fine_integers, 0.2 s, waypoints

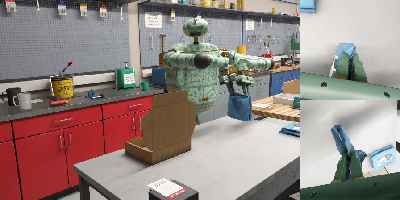R 313 86 220, 32 13 -94, -1 99 14, 6. L 429 89 222, 44 -21 -87, 1 -97 24, 8. Base. Camera 1555 -1190 525, -86 47 -19, 48 88 -4
31328,8560,21992,192,28080,1952,606,42894,8895,22213,28281,1019,6581,817,0,0,0

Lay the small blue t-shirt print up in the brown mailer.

30929,10236,24964,515,27604,2696,409,42436,10565,25159,27852,1004,7794,461,-13,35,0
